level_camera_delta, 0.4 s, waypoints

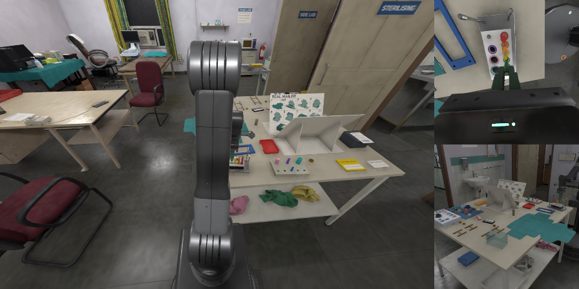R 81 556 570, 0 100 0, -6 0 -100, 8. Base. Head -4 40. Camera 674, 0 64 76, 100 0 0

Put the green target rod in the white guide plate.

R500505500500500500492 B500500500 E501500
